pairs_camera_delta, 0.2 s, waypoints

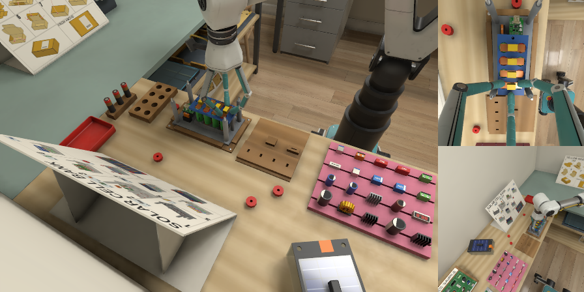R 22 -97 698, 7 60 79, 84 -46 28, 25, tips 0 -21 198, 18 11 199, -12 7 197. Base. Camera 1409, -7 -60 -79

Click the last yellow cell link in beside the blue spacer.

position x=+0 y=-5 z=-8 rotation rx=+0.0 ry=+0.0 rz=+0.0 grip=+2 thumb thumb_x=+0 thumb_y=+1 thumb_z=+0 index index_x=-2 index_y=-3 index_z=+0 middle middle_x=-2 middle_y=+1 middle_z=+1 | base forward=+0 left=+0 turn_left=+0.0
